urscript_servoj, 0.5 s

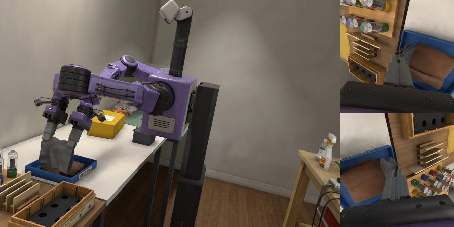R joints 108 -19 67 80 -60 -43 108, 361 285 146, 5 48 -87, 4 87 49, 4. L joints 104 47 65 109 -56 -124 -78, 471 280 147, -2 49 -87, -3 -87 -49, 4. Torso joints 765. Base. Camera -146 1205 554, 15 -96 -22, -97 -19 17
servoj([1.8907, -0.3305, 1.1735, 1.4005, -1.0538, -0.7560, 1.8882]) # right
rq_move(245) # right
servoj([1.8156, 0.8162, 1.1428, 1.8980, -0.9774, -2.1618, -1.3696]) # left
rq_move(244) # left
set_torso([0.765])
set_base([0.000, 0.000, 0.0000])

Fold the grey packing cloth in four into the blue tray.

servoj([1.8895, -0.2430, 1.0843, 1.5591, -1.2732, -0.5177, 1.9541]) # right
servoj([1.7681, 0.6738, 1.0994, 1.8447, -0.9843, -2.1864, -1.2529]) # left
rq_move(243) # left
set_base([0.000, 0.000, -0.0004])
